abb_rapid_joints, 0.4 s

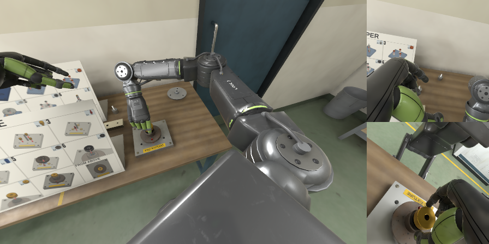R joints 90 30 -94 80 126 -99 -109, 426 -131 999, -1 0 -100, -94 33 0, 30, tips 15 16 124, 15 78 125, 7 44 74, -10 41 66, -21 39 59. L joints 90 38 -63 105 75 -64 85, 523 15 1236, 0 -73 -68, -100 -1 0, 40, tips 15 -9 124, 15 -85 125, 6 -43 74, -10 -40 66, -22 -39 59. Torso joints 458. Base. Head -39 51. Camera 84 -48 1421, 49 -40 -78, -63 -78 0
T_ROB_R: MoveAbsJ [90.2,30.0,-94.4,80.1,125.7,-99.1,-109.0], vmax, fine, tool0;
T_ROB_R: g_MoveTo 30.3;
T_ROB_R: Set_thumb [14.7,15.6,124.4];
T_ROB_R: Set_index [15.1,78.0,125.4];
T_ROB_R: Set_middle [6.7,43.7,73.7];
T_ROB_R: Set_ring [-9.5,40.6,65.7];
T_ROB_R: Set_little [-21.5,39.4,59.1];
T_ROB_L: MoveAbsJ [90.4,38.4,-62.6,104.8,75.0,-64.1,85.1], vmax, fine, tool0;
T_ROB_L: g_MoveTo 39.9;
T_ROB_L: Set_thumb [15.3,-9.1,124.3];
T_ROB_L: Set_index [15.0,-84.7,125.2];
T_ROB_L: Set_middle [6.3,-43.2,73.9];
T_ROB_L: Set_ring [-10.3,-40.3,66.0];
T_ROB_L: Set_little [-21.6,-39.5,59.5];
Set_torso [457.9];
Set_base [0.0,0.0,0.0];
Set_head [-38.8,50.8];

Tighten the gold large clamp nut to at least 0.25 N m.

T_ROB_R: MoveAbsJ [90.1,30.0,-94.5,80.2,125.5,-98.9,-108.9], vmax, fine, tool0;
T_ROB_R: g_MoveTo 29.7;
T_ROB_R: Set_thumb [14.6,15.6,124.4];
T_ROB_R: Set_index [15.1,77.8,125.4];
T_ROB_R: Set_middle [6.7,43.7,73.8];
T_ROB_R: Set_ring [-9.6,40.2,65.5];
T_ROB_R: Set_little [-21.3,39.5,59.2];
T_ROB_L: Set_thumb [15.3,-9.7,124.1];
T_ROB_L: Set_middle [6.4,-43.9,73.4];
T_ROB_L: Set_ring [-10.3,-40.2,65.9];
T_ROB_L: Set_little [-20.9,-39.6,58.9];
Set_base [-0.1,-0.1,0.0];
Set_head [-38.6,50.8];
